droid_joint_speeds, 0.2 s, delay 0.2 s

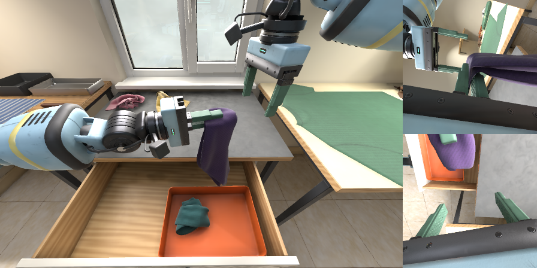R joints 149 28 -87 86 -70 105 -45, 538 -138 445, 0 0 -100, 96 28 0, 90. L joints 125 43 -93 119 -99 -4 -87, 504 -37 420, 23 -97 2, 7 0 -100, 7. Torso joints 257. Base. Head 0 43. Camera 242 0 609, 73 0 -68, 0 -100 0

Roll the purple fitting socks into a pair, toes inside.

[-0.01, 0.00, 0.00, 0.01, 0.00, -0.01, 0.00, 0.18, 0.00, 0.00, -0.04, 0.01, 0.44, -0.05, 0.27, 0.94, 0.004, 0.000, 0.000, 0.00, 0.00, 0.00]
